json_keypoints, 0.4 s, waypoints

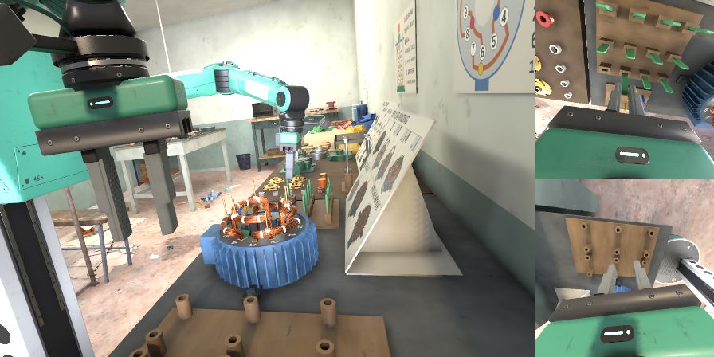R 569 -342 1033, 1 0 -100, -96 -26 -1, 32. L 594 288 920, -14 -1 -99, 0 -100 1, 14. Base. Camera 749 -571 1122, -25 94 -23, 97 22 -13
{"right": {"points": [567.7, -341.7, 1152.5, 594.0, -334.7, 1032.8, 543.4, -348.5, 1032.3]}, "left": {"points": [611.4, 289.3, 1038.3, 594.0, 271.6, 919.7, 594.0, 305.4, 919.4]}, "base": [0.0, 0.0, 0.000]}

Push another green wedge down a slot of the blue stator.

{"right": {"points": [567.3, -341.8, 1153.0, 593.7, -334.8, 1033.2, 543.1, -348.6, 1032.7]}, "left": {"points": [605.3, 242.7, 1120.0, 588.4, 231.4, 1001.3, 587.0, 251.4, 1001.3]}}
